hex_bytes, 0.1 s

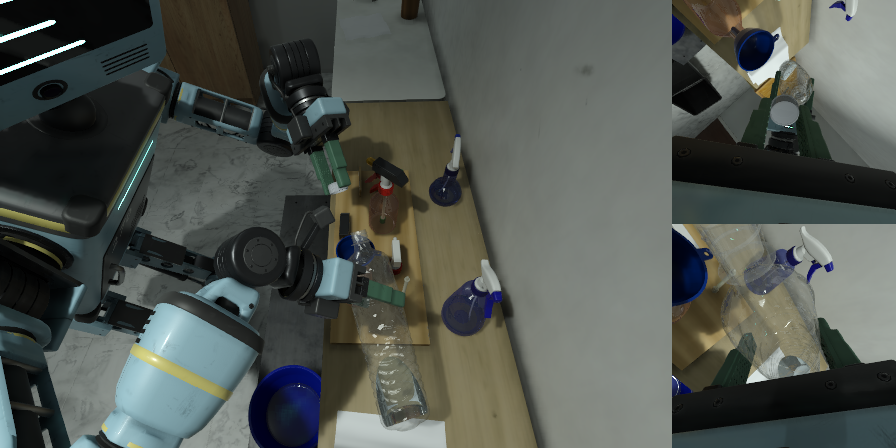R 40 492 214, 78 63 1, 60 -74 -30, 67. L -20 419 383, 30 53 -79, 59 -76 -29, 29. Base. Camera 720, -4 81 58, 100 5 0

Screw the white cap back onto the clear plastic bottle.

7EB7D98237D678E7816CF81B7837BD7CD821A03FFF800800800
